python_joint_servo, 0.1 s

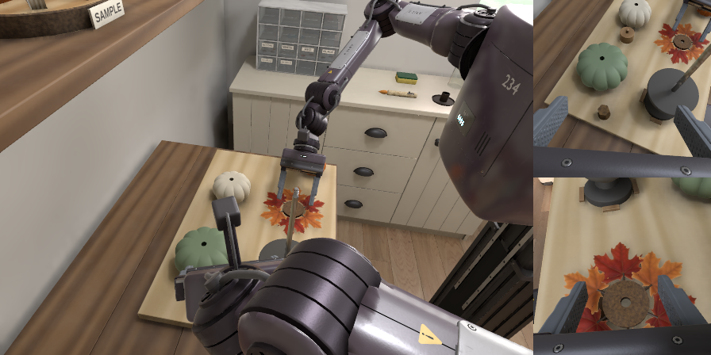R joints 84 65 -123 113 -16 16 -129, 406 -106 66, 11 76 -64, 99 -14 0, 72. L joints 119 76 -122 106 -48 35 -122, 500 242 251, 19 -68 -71, -96 -28 0, 110. Torso joints 766. Camera 445 497 649, 5 -75 -66, -99 -11 5
right.servo_j([1.469, 1.136, -2.153, 1.978, -0.274, 0.275, -2.245])
right.gripper.move(0.072)
left.servo_j([2.084, 1.332, -2.121, 1.848, -0.846, 0.612, -2.133])
left.gripper.move(0.110)
torso.move(0.766)

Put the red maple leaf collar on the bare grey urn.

right.servo_j([1.462, 1.132, -2.154, 1.970, -0.268, 0.277, -2.249])
